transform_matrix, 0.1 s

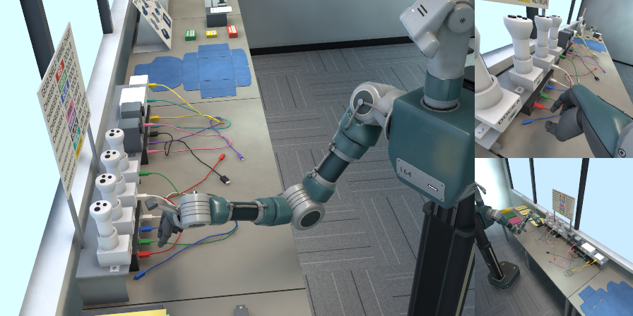R 557 -430 141, 39 -21 -90, -46 -89 1, 10, tips 15 29 124, 16 64 126, 6 44 74, -10 41 65, -22 39 59. Base. Camera 995 636 1168, -45 -69 -57, -82 57 -5
matrix: 0.796 -0.462 0.391 0.557 -0.411 -0.887 -0.211 -0.430 0.445 0.007 -0.896 0.141; gripper: 0.010; thumb: 0.015 0.029 0.124; index: 0.016 0.064 0.126; middle: 0.006 0.044 0.074; ring: -0.010 0.041 0.065; little: -0.022 0.039 0.059
base: 0.000 0.000 0.000

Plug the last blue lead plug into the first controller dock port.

matrix: 0.897 -0.292 0.331 0.533 -0.273 -0.956 -0.104 -0.447 0.347 0.003 -0.938 0.118; gripper: 0.012; thumb: 0.015 0.028 0.124; index: 0.016 0.066 0.126; middle: 0.006 0.044 0.075; ring: -0.010 0.040 0.066; little: -0.021 0.040 0.059
